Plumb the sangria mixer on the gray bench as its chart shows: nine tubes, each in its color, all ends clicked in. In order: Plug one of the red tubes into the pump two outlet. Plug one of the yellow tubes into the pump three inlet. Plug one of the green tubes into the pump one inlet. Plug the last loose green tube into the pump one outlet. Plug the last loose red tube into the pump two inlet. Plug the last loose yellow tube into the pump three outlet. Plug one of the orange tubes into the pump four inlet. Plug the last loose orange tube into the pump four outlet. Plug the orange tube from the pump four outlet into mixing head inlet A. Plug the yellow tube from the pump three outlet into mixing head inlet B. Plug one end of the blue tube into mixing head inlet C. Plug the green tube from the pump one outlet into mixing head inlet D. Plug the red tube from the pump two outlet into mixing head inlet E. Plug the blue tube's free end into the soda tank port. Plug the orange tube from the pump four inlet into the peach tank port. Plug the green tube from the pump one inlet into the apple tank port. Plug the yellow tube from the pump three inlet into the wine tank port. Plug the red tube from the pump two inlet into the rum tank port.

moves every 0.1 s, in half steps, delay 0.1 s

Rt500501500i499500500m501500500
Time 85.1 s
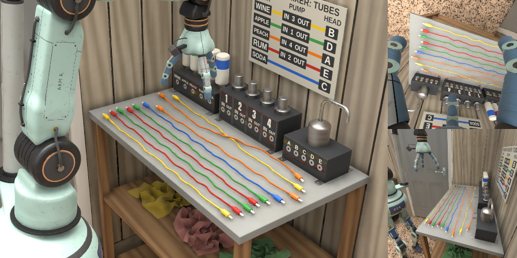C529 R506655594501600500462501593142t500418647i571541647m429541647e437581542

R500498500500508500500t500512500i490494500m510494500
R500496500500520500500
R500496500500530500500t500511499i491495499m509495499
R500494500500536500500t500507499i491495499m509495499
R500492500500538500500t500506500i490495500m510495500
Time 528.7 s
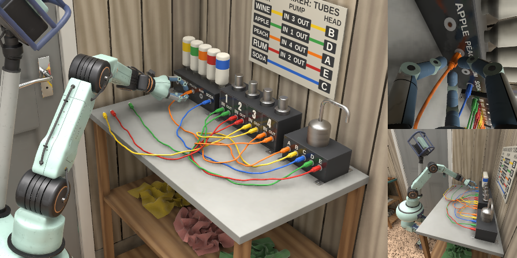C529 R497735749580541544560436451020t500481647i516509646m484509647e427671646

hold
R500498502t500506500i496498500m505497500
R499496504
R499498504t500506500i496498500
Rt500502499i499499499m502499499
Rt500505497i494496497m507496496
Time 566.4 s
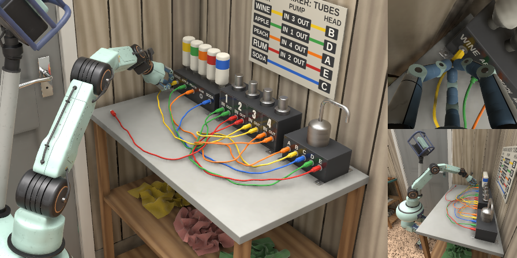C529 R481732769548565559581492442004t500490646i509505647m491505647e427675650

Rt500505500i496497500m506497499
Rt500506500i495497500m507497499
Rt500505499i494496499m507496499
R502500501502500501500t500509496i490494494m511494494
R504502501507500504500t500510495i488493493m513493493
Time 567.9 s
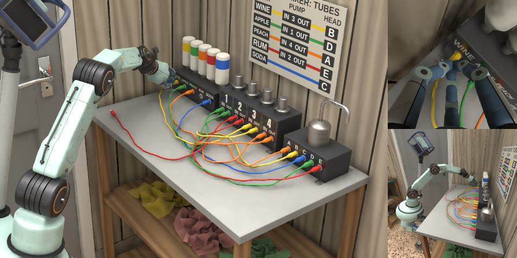C529 R484731771545564562582499442000t500493649i504504648m492503649e429675650

R515502513499500496500t500514493i486491491m519492489
R514504509511502504500t500510495i491493494m515494492
R507502504
R498500500500500498500
R498500500t500511494i489492492m517493491
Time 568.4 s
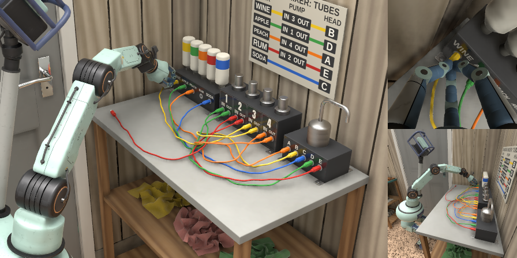C529 R484731771546564561581497442000t500493648i504504648m491502650e429676651

Rt500512494i487491492m517492490
Rt500513493i486490490m518491489
Rt500514493i485490490m519491488
R498500500m519490488
Rt500507495i492493493m513494491
R496498499t500494498i505500497m500501496
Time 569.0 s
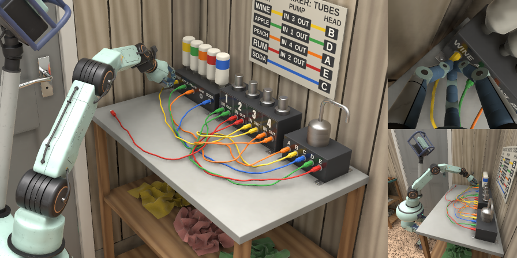C529 R484731771547564561581496442000t500495648i504505648m492504650e429676651

R493494496t500485499i513505498m491506497
R488490493t500485499i513506499m489507498
R485486489m490506500
R480482486t500496500
R478482483498492499500
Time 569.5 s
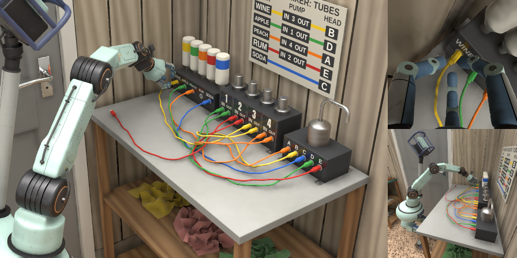C529 R481728769547564561581496442024t500479646i517510646m483510646e427673649

R475480479497484497500
R467478473496476499500
R459476464494470499500
R456478459494468501500
R453482456494468501500
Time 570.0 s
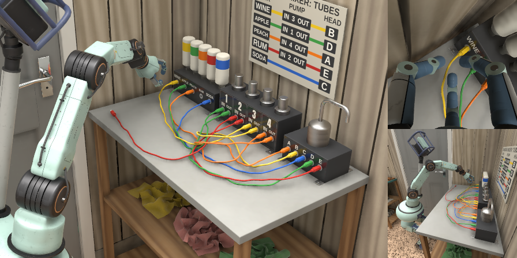C529 R473723763537565566590492457026t500479647i518511646m481510646e425665639

R452486454493470504500
R452490452493470504500
R451494450493468504500
R450496446492466502500
R449498440492464502500
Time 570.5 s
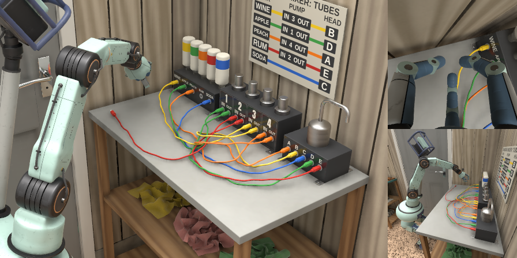C529 R458720749515570570599492487026t500479647i518511646m481511646e423657625

R449500438492464500500
R451502439493464497500
R453504439495464495500
R459508440496466493500
R464508443500466492500
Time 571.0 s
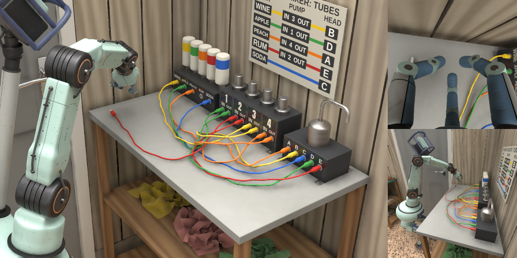C529 R445720733496574568598489517026t500479647i518511646m481511646e420651612

R467510448504466489500
R473512453506466488500
R478514458506466488500
R482518465507468488500
R488524474509468488500
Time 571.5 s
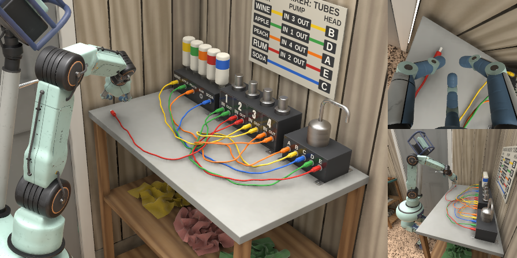C529 R436723719482572567584477548026t500479647i518511646m481511646e416648602

R492530481510468489500
R499534494510470491500
R503536505508474492500
R508536515506478492500
R508530517503484495500
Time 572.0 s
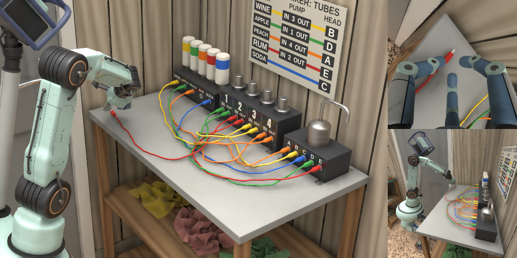C529 R435732716470568566566465566026t500479647i518511646m481511646e418649604

R507518511
hold
hold
hold
R494504510
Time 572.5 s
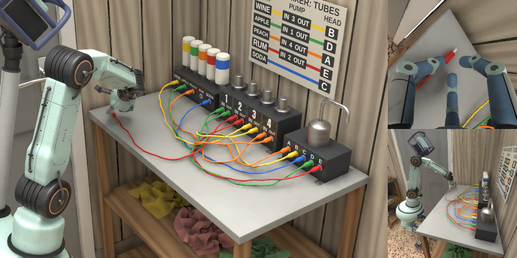C529 R436735718468568565562464569026t500479647i518511646m481511646e420651609

R488508519
R487512522
R490516517
R494520512
R497520505
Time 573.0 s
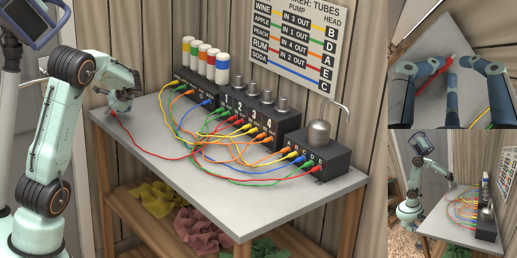C529 R433738723468569565562464569026t500479647i518511646m481511646e421652613

R500518500
R500516500
R500510500500502500500
hold
Rt500498501
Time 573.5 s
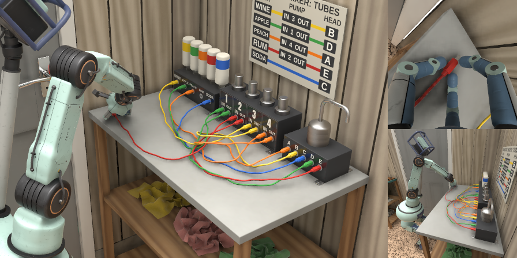C529 R433742723468568566563464569025t500480646i518511646m482511646e422653614

hold
Rt500503501i496498500m504497500
R502506501m508495500
R502508501t500504500i496498500m504497500
R500508502t500504500i496497500m504497500
Rt500498501i496497500m499500500
R500508502i496497500
